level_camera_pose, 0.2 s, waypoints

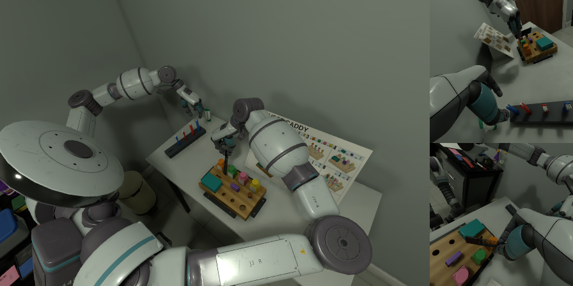R -37 669 535, 9 99 -7, -93 11 36, 0, tips 21 48 153, 25 68 154, 9 56 79. L -203 685 833, 0 100 0, -90 1 43, 23, tips 21 -28 153, 22 -88 155, 9 -54 93. Camera 1634, -10 74 66, 99 13 0
R491667384509599493407511536000t500500500i500500500m500500500 L449671458500600500410501543023t500500500i500500500m500500500

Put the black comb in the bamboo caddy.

R489666382501599514402498519000t502514495i502488496 L449671458500600500410500543023m500500499
